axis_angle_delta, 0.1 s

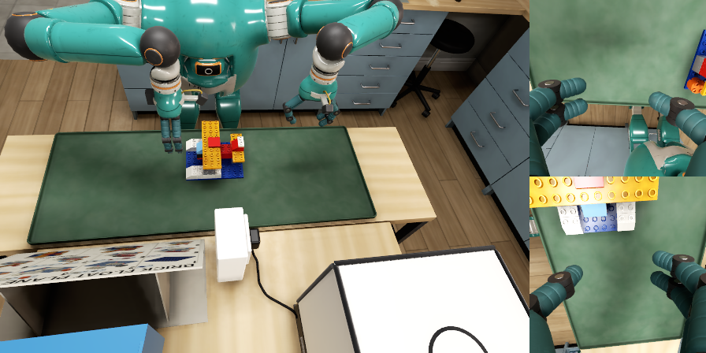R 500 -96 152, 7 1 -100, 100 -3 7, 70, tips 0 -45 145, 12 42 147, -12 42 147. L 480 243 168, 0 0 -100, -1 -100 0, 59, tips 0 39 137, 12 -37 138, -12 -37 139. Base. Camera 1027 -29 778, -52 18 -83, 15 98 12

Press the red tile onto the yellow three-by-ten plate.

right position: -0.1 -5.6 1.4; rotation: -0.07 1.00 -0.01 2.2; gripper: 7.0; thumb: 0.0 0.0 0.0; index: 0.0 0.1 0.0; middle: 0.0 0.1 0.0
left position: 0.0 0.0 -0.1; gripper: 6.0; thumb: 0.0 0.0 0.0; index: 0.0 0.0 0.0; middle: 0.0 0.0 0.0
base: 0.0 0.0 0.0
